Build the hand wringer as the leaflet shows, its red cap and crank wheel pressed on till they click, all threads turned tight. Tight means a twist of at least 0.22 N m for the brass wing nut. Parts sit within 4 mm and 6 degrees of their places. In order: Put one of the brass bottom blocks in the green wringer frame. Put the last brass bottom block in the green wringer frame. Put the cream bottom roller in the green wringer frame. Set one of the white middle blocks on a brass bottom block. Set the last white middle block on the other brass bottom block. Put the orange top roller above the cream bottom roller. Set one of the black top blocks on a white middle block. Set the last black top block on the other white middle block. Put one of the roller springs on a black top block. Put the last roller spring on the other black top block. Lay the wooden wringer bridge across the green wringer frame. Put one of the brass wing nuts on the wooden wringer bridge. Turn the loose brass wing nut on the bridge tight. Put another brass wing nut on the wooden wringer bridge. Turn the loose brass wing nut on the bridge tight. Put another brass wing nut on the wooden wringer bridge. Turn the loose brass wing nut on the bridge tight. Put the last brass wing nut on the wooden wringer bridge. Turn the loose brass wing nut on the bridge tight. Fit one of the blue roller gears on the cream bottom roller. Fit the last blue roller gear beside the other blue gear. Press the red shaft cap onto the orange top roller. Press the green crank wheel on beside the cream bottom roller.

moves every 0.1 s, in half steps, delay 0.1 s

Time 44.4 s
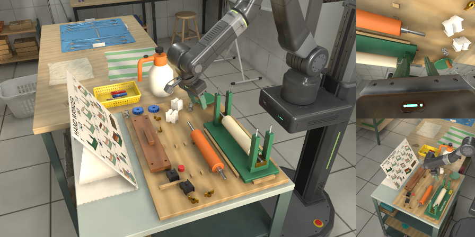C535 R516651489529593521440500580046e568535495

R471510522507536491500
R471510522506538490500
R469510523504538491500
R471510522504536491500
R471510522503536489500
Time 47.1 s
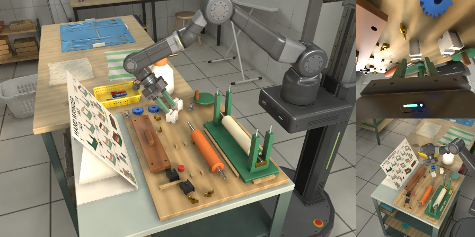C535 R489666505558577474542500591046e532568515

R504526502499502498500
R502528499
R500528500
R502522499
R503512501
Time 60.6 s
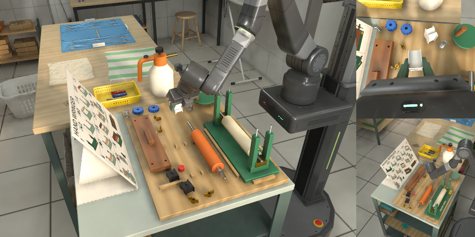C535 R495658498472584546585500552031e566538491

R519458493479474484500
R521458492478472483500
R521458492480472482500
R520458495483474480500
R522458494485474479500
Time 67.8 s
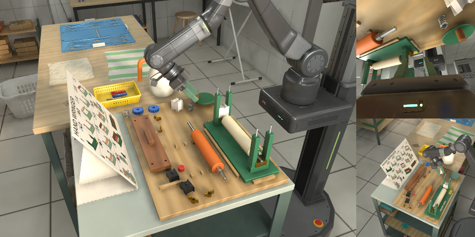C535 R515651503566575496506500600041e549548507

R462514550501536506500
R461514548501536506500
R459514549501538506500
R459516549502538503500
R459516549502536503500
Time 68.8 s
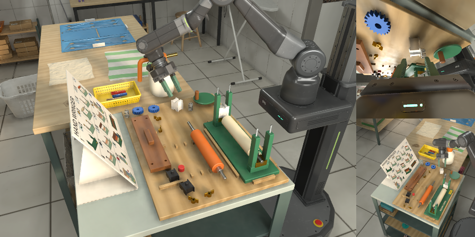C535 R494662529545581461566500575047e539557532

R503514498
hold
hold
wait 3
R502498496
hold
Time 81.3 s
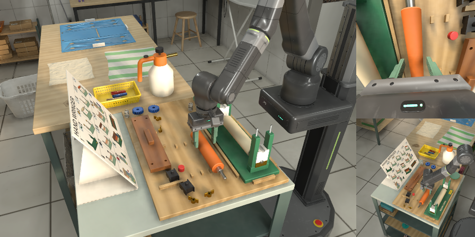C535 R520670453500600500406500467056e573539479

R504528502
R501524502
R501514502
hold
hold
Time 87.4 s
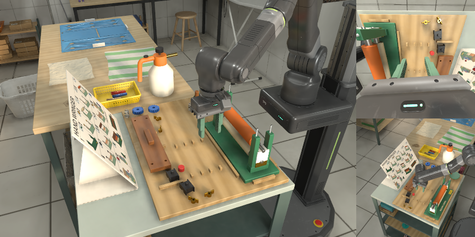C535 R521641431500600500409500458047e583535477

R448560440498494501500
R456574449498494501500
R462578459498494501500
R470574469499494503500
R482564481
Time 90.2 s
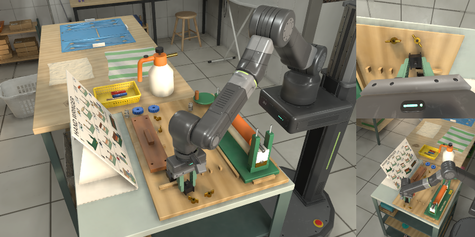C535 R503677410501600500413501450031e564566456

R502452503500498500500
R513430506500488500500
R527418510500476500500
R535416512500468500500
R539418514500464500500
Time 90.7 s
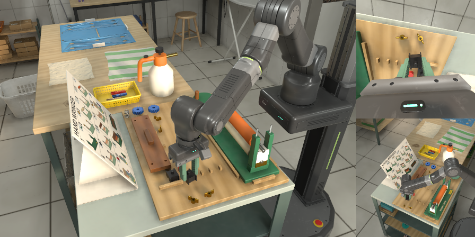C535 R505666411501600500416501445031e569557460

R539420514500464500500
R539420514500466500500
R538420513500466500500
R539420514500464500500
R539418514500464500500
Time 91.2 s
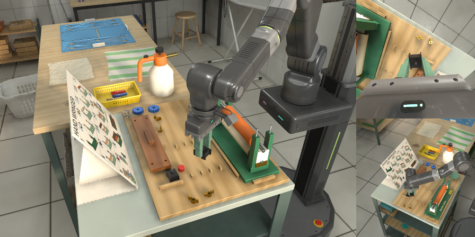C535 R516642414500600500441500419031e579543468

R539418514500464500500
R539420514502464499500
R541426515502464499500
R547434517499464498500
R553448520499466498500
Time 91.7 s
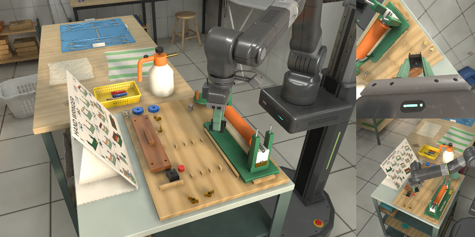C535 R527621417500600501472501404031e590532478

R565480524500466500500
R575512525500464500500
R579528528500464500500
R579532528500464500500
R578534526500464500500
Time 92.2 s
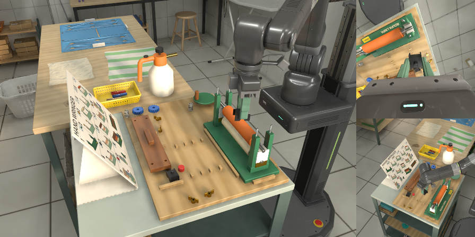C535 R542617422500600500502500400031e601524487

R573536526500466500500
R557544522499474498500
R537550515499484498500
R517548506500492500500
R505538501
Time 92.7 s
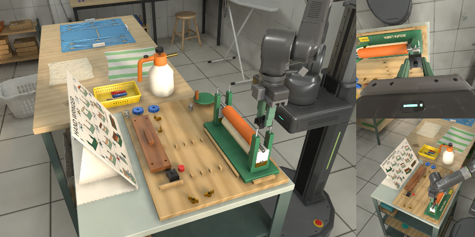C535 R561630428500600500532500405031e608521490

R499520503
R500506504
hold
hold
R501508502
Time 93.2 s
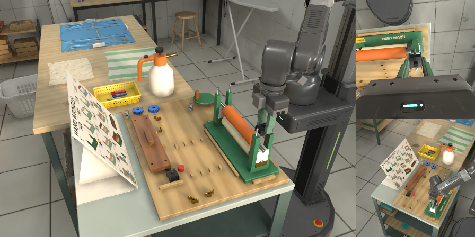C535 R562635428500600500533500406031e608522488

R501520502
R501534502
R501546502
R499552503
R499548503
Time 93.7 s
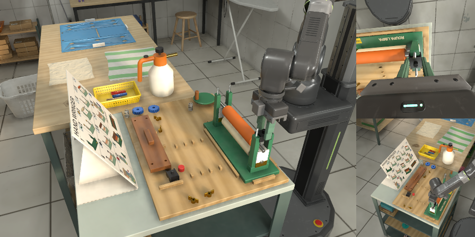C535 R562643428500600500533500406031e606524484

R499534503
R499522503
R501510502
hold
hold
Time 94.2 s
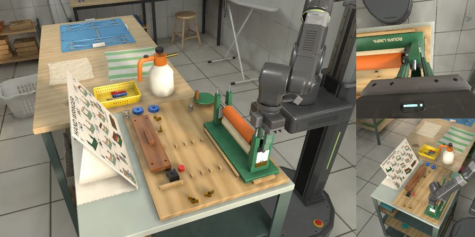C535 R562651428500600500533500406031e603527479

R499500503500500500510
hold
hold
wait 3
R501484502
R501460502
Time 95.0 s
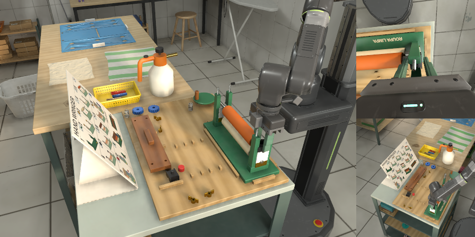C535 R562651428500600500533500406041e603527479

R501440502
R502428503
R489430502500506500500
R467440499500518500500
R445460497500528500500
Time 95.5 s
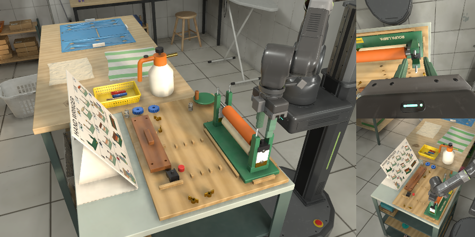C535 R562638428500600500533500405041e607523487

R433484497500534500500
R426498497500536500500
R425500495500538500500
R428500496500538500500
R431504497500538500500
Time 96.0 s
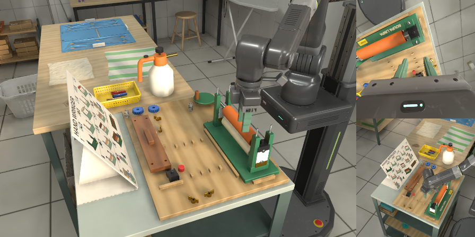C535 R543631427500600500501500400041e599526484

R432508498498538501500
R433512497498538501500
R436518498500536500500
R440526496501536502500
R442532497501538502500
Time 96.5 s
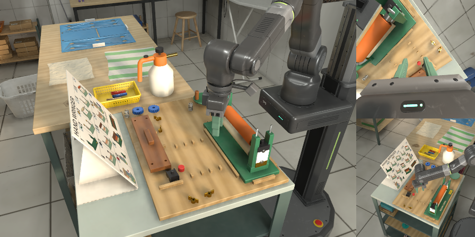C535 R525634426501600500466500406041e587532479

R445536497498538501500
R446542499498538501500
R449546500500538500500
R451550499500536500500
R451550499499536503500
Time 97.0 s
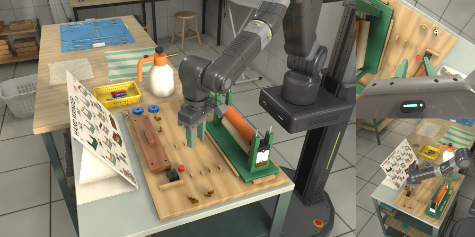C535 R511644425500600500437500422041e575543472

R451550499499538503500
R451550496500538500500
R452552498500536500500
R458554499498532501500
R470552501498522501500
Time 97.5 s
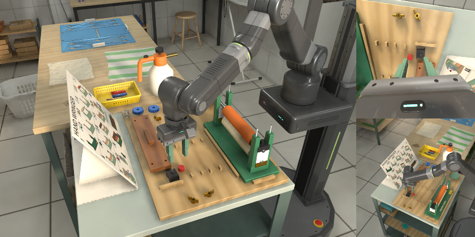C535 R495660423501600500412501452041e564556467

R487546501
R498530501
R501512502
hold
R502498503500502500500
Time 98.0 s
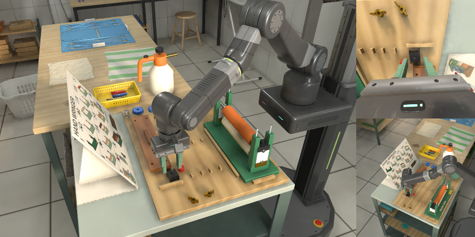C535 R491670423500600500408500461041e559563464

hold
hold
R503506501501496502500
R505516501
R505520501
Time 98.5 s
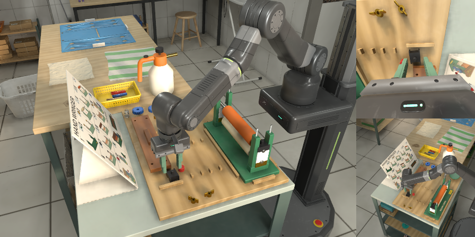C535 R491670423500600500408500461041e559563464

R502520503
R501520502
R501518502
R501510502
hold
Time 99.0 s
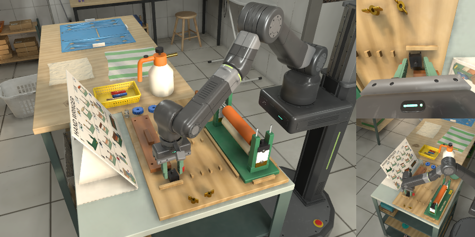C535 R492677423500600500408500460041e558566463

hold
R502498503500498500460
hold
hold
hold
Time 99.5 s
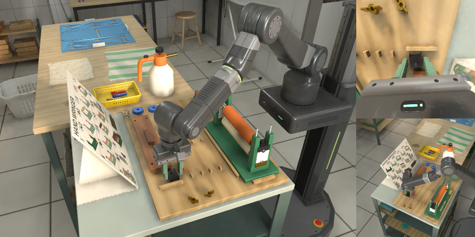C535 R492677423500600501409500459035e558566463

hold
hold
R501484502
R501458502498502501500
R507434512498510501500
R518418527500522500500
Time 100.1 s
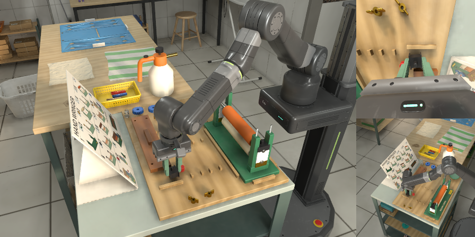C535 R492672423499600500408499460031e559564464

R525410539500530500500
R528410544500536500500
R531412545499538498500
R531412545501538497500
R531412545502538499500
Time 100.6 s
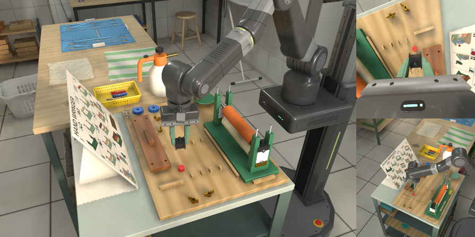C535 R499648433499600500400499490031e568546474

R531414545500538500500
R531412545500538500500
R529412546502538499500
R529414546502538499500
R531416545500538500500
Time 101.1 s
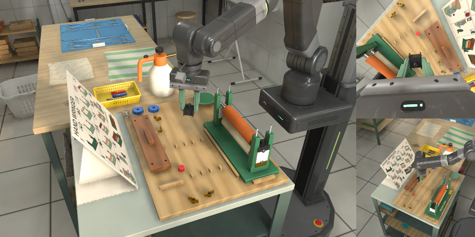C535 R507625445500600500404499526031e580532487

R532418546500538500500
R535424551500538500500
R539450558500538500500
R547486568500538500500
R551516575501538497500
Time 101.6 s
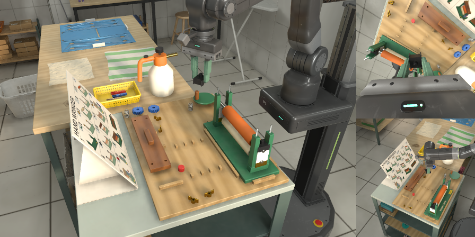C535 R517608459499600500419499559031e593522500

R552534576501538497500
R552542576500538500500
R553544575501536502500
R552544574500536500500
R551546575500538500500
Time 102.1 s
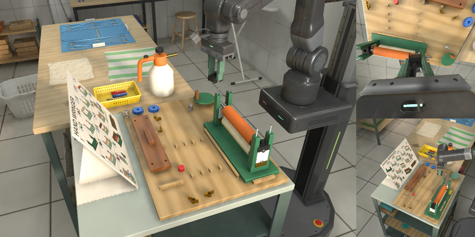C535 R531618479500600500445500583031e605516512

R545550564500534500500
R534554550502526499500
R520554530502516499500
R508548514
R504534502
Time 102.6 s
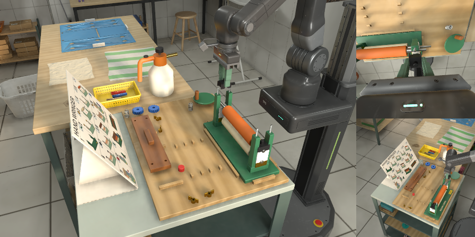C535 R540632492500600501467500594031e608515516

R502514499
hold
R500498500
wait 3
R502500499
hold
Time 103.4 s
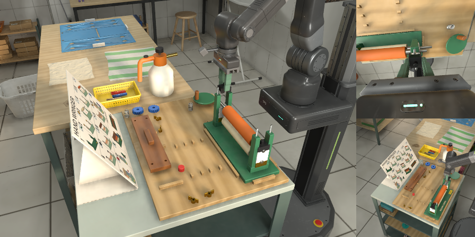C535 R540635492500600501467499594031e606516514

R500500500
hold
hold
R501508502
R501520502
R501536502
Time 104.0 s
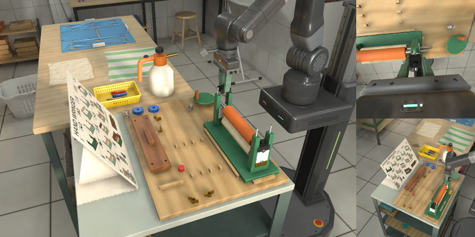C535 R540637492500600501467499594031e605516514

R500546500498500501500
R503552501
R503550501
R503538501
R501524502
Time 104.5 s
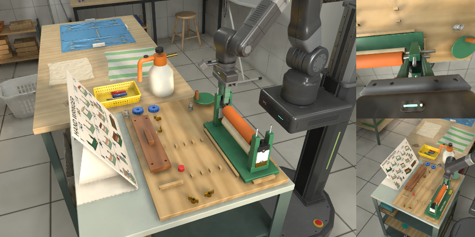C535 R540649492500600500467500594031e597519509

R501510502
hold
hold
R502500499500500500510
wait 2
R501500502
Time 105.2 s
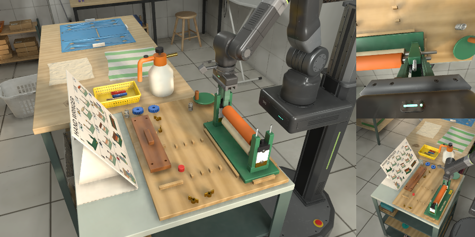C535 R540651492500600500467500594031e595520507

R501500502
hold
R501486502
R500462500
R500440500
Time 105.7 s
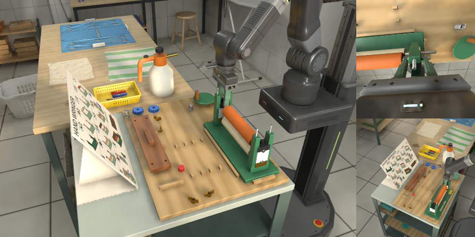C535 R540649492500600500467500594041e595519508

R503426501
R494422510500504500500
R479422524500512500500
R461428541500520500495
R447436559500528500500
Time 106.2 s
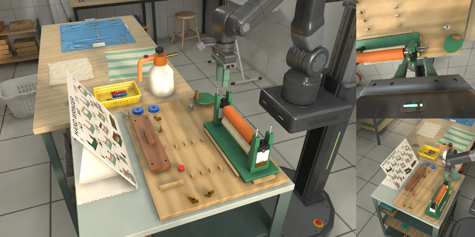C535 R537629495500600500472500596041e607516516

R438456569500532500493
R437486567502534499500
R446528557502536499500
R457568546500534500500
R467592538501534502500
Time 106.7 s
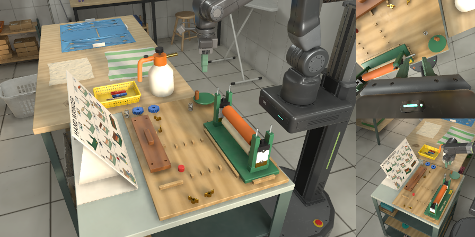C535 R521626512501600500503500600034e600517519

R469600534501534502500
R471602533501532502500
R473602532500532500500
R474596531500530500500
R478590527501526502500
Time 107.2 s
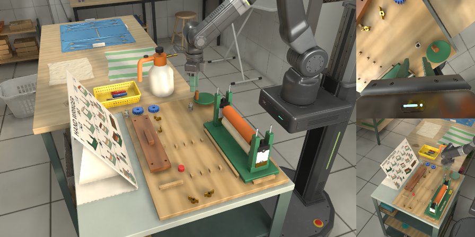C535 R513654522501600499534500594034e577525517

R485576518501518502500
R495556507
R501532502
R504512500
hold
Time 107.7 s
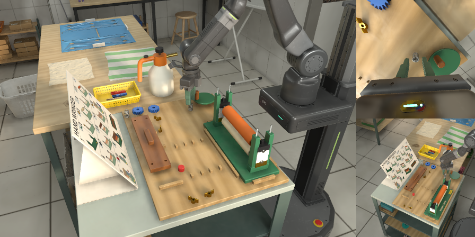C535 R510670525501600500544500590034e562535517

R502498499
hold
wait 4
R503506501501502502500
R503516501
R502520499
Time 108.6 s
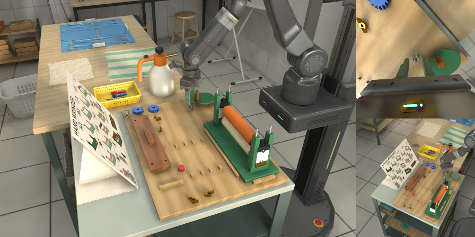C535 R510670525500600500544500590034e561535516

R502520499
R503520501
R503518501
hold
hold
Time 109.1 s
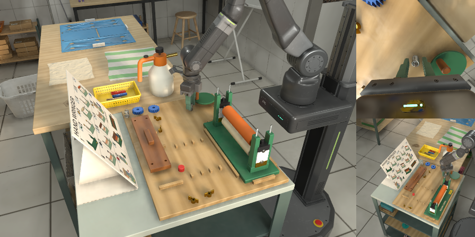C535 R510676525500600500544500590034e557538516

hold
R502500499500500500466
hold
hold
hold
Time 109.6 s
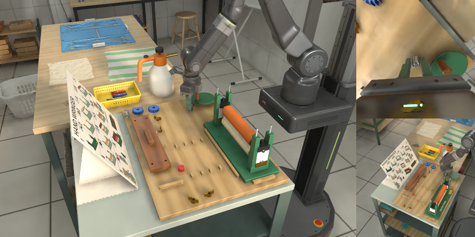C535 R510677525500600500544500590020e557539515

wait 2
R503484501
R503458501
R508432493500492500500
R518412480500480500500
R528402472500472500500
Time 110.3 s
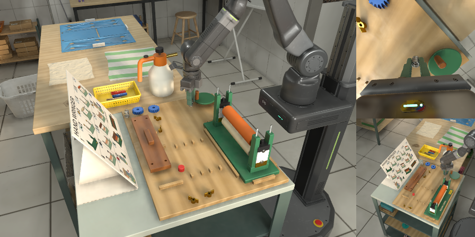C535 R510669524500600500542500591019e563534516

R534398466500468500500
R535398465500464500500
R535398465499464498500
R538404462499464498500
R544414453500462500500
